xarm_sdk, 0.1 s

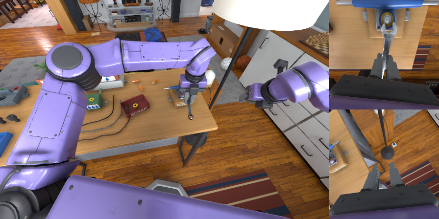R 495 -258 145, 50 1 -86, 1 -100 -1, 28. L 492 -31 102, -1 0 -100, 16 -99 -1, 14. Base. Head 10 54. Camera 124 15 517, 58 10 -81, 17 -99 0
right.set_servo_cartesian([495.2, -257.8, 144.6, -179.3, -30.3, 0.1])
right.set_gripper_position(255)
left.set_servo_cartesian([492.2, -30.9, 101.8, -179.7, 0.6, 9.4])
left.set_gripper_position(130)
base.move(0.0, 0.0, 0.0)
head.move(9.5, 53.9)

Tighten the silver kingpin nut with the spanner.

right.set_servo_cartesian([497.6, -253.7, 143.7, -179.6, -30.2, 0.3])
left.set_servo_cartesian([494.9, -26.7, 100.6, -180.2, 0.4, 9.2])
left.set_gripper_position(0)
base.move(0.1, 0.0, 0.0)
